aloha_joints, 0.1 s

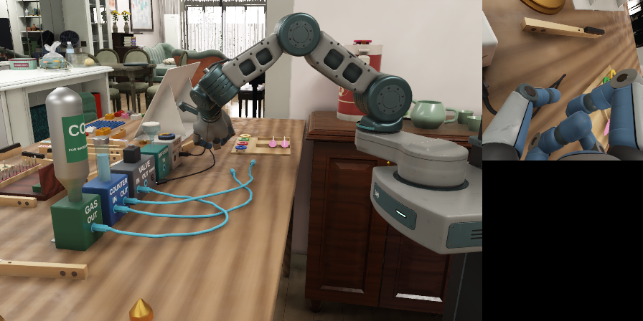R joints 70 -66 49 84 59 34 127, 510 -434 53, -12 -71 -70, -98 -5 21, 19, tips 0 -18 158, 21 0 125, 0 20 158, 23 0 99. Torso joints 520. Base. Camera 616 820 380, -14 -95 -29, -99 15 0
[1.224, -1.156, 0.851, 1.463, 1.037, 0.595, 2.222, 0.12, 0.000, -0.018, 0.158, 0.021, 0.000, 0.125, 0.000, 0.020, 0.158, 0.023, 0.000, 0.099, 0.520, 0.000, 0.000, 0.000]

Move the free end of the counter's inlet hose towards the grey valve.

[1.224, -1.156, 0.856, 1.463, 1.034, 0.592, 2.228, 0.12, 0.000, -0.018, 0.158, 0.021, 0.000, 0.125, 0.000, 0.021, 0.157, 0.024, 0.000, 0.098, 0.520, 0.000, 0.000, 0.000]
